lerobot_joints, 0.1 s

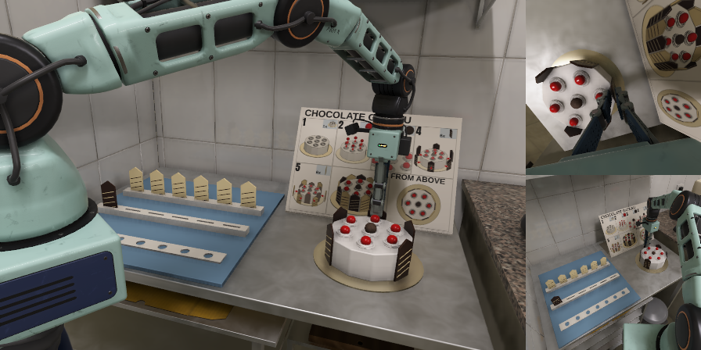R joints 8 70 20 48 -21 66 -109, 703 -11 894, -1 -1 -100, 89 45 -2, 12. Torso joints 424. Base. Camera -16 -477 1251, 60 73 -33, 78 -63 2
{"j1.pos": 8.4, "j2.pos": 69.8, "j3.pos": 19.8, "j4.pos": 47.7, "j5.pos": -21.1, "j6.pos": 65.9, "j7.pos": -109.0, "grip.pos": 9, "t1.pos": 423.6, "forward.pos": 0.0, "left.pos": 0.0, "turn_left.pos": 0.0}

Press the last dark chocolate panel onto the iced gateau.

{"j1.pos": 8.5, "j2.pos": 67.9, "j3.pos": 19.9, "j4.pos": 48.6, "j5.pos": -20.8, "j6.pos": 66.9, "j7.pos": -108.8, "grip.pos": 9, "t1.pos": 423.7, "forward.pos": -0.1, "left.pos": -0.1, "turn_left.pos": 0.0}
